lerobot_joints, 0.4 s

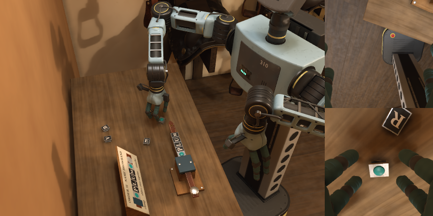R joints 95 62 -108 120 -95 77 29, 404 -230 46, 0 0 -100, -87 -49 0, 44, tips 19 -30 131, 19 30 131, -19 30 131, -19 -30 131. L joints 134 63 -112 114 115 -99 139, 400 261 269, 0 0 -100, 0 -100 0, 112, tips 19 66 131, 19 -66 131, -19 -66 131, -19 66 131. Torso joints 708. Base. Camera 924 654 1071, -38 -61 -70, -84 54 -1
{"right_j1.pos": 94.7, "right_j2.pos": 62.1, "right_j3.pos": -108.3, "right_j4.pos": 120.0, "right_j5.pos": -95.3, "right_j6.pos": 76.7, "right_j7.pos": 28.9, "right_grip.pos": 39, "right_thumb_x.pos": 18.6, "right_thumb_y.pos": -30.2, "right_thumb_z.pos": 131.3, "right_index_x.pos": 18.6, "right_index_y.pos": 30.0, "right_index_z.pos": 131.2, "right_middle_x.pos": -18.6, "right_middle_y.pos": 30.1, "right_middle_z.pos": 131.5, "right_ring_x.pos": -18.6, "right_ring_y.pos": -29.7, "right_ring_z.pos": 131.2, "left_j1.pos": 134.0, "left_j2.pos": 63.4, "left_j3.pos": -111.5, "left_j4.pos": 114.2, "left_j5.pos": 114.7, "left_j6.pos": -99.1, "left_j7.pos": 139.2, "left_grip.pos": 100, "left_thumb_x.pos": 18.6, "left_thumb_y.pos": 66.1, "left_thumb_z.pos": 131.0, "left_index_x.pos": 18.6, "left_index_y.pos": -66.0, "left_index_z.pos": 131.1, "left_middle_x.pos": -18.6, "left_middle_y.pos": -66.0, "left_middle_z.pos": 131.1, "left_ring_x.pos": -18.6, "left_ring_y.pos": 66.1, "left_ring_z.pos": 131.0, "t1.pos": 708.2, "forward.pos": 0.0, "left.pos": 0.0, "turn_left.pos": 0.0}

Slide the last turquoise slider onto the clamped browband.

{"right_j1.pos": 91.2, "right_j2.pos": 61.0, "right_j3.pos": -109.9, "right_j4.pos": 118.2, "right_j5.pos": -98.6, "right_j6.pos": 73.3, "right_j7.pos": 29.6, "right_grip.pos": 39, "right_thumb_x.pos": 18.6, "right_thumb_y.pos": -29.7, "right_thumb_z.pos": 131.3, "right_index_x.pos": 18.6, "right_index_y.pos": 29.7, "right_index_z.pos": 131.1, "right_middle_x.pos": -18.6, "right_middle_y.pos": 30.3, "right_middle_z.pos": 131.4, "right_ring_x.pos": -18.6, "right_ring_y.pos": -30.0, "right_ring_z.pos": 131.1, "left_j1.pos": 134.0, "left_j2.pos": 63.4, "left_j3.pos": -111.5, "left_j4.pos": 114.2, "left_j5.pos": 114.7, "left_j6.pos": -99.1, "left_j7.pos": 139.2, "left_grip.pos": 100, "left_thumb_x.pos": 18.6, "left_thumb_y.pos": 66.1, "left_thumb_z.pos": 131.0, "left_index_x.pos": 18.6, "left_index_y.pos": -66.1, "left_index_z.pos": 131.0, "left_middle_x.pos": -18.6, "left_middle_y.pos": -66.1, "left_middle_z.pos": 131.0, "left_ring_x.pos": -18.6, "left_ring_y.pos": 66.1, "left_ring_z.pos": 131.0, "t1.pos": 708.2, "forward.pos": -0.1, "left.pos": 0.0, "turn_left.pos": 0.0}
